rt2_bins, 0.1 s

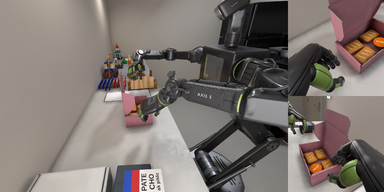R 493 -208 1017, -18 56 -81, 69 66 30, 28, tips 15 25 125, 21 68 125, 4 68 125, -12 69 122, -27 71 109. L 455 156 956, -11 -39 -91, -97 25 1, 28, tips 15 -25 124, 21 -68 125, 4 -68 125, -13 -69 121, -28 -71 109. Base. Camera 518 688 1312, -6 -90 -44, -99 9 -5

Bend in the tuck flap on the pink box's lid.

0 132 129 131 135 135 122 180 128 128 128 128 128 128 128 128 128 128 128 128 128 128 128 128 128 128 128 128 128 182 128 128 128 128 128 128 128 128 128 128 128 128 128 128 128 128 128 128
